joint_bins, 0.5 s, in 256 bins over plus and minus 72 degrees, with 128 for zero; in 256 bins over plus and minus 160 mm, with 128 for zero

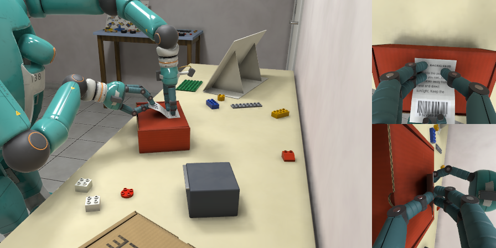R joints 41 32 -61 124 -22 -74 70, 471 -11 120, 90 27 -34, 34 6 94, 0, tips 0 -9 145, 12 8 146, -12 6 147. L joints 102 24 -94 64 -82 71 -27, 548 -2 94, 7 2 -100, 4 -100 -1, 23, tips 0 20 145, 12 -19 146, -12 -20 146. Torso joints 473. Base. Camera 463 -1050 498, 11 91 -40, 99 -12 1

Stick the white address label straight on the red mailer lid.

129 128 129 129 130 127 127 80 128 110 127 128 139 129 128 140 128 128 128 128 128 128 128 128 52 128 129 129 128 128 128 128 128 128 128 128 128 128
